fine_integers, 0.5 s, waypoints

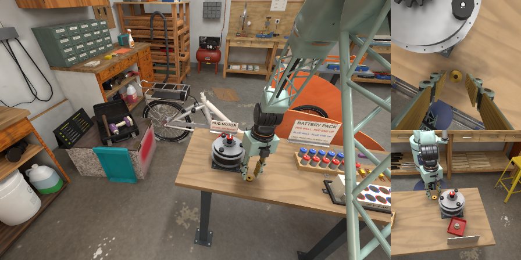R 674 191 48, 0 0 -100, 52 -85 0, 52. Base. Camera 62 241 732, 74 29 -60, 36 -93 0
67401,19119,4799,30220,8486,-9,5168,0,0,0

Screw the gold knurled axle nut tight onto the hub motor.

67324,19097,2502,30225,8496,39,5170,1,-56,0
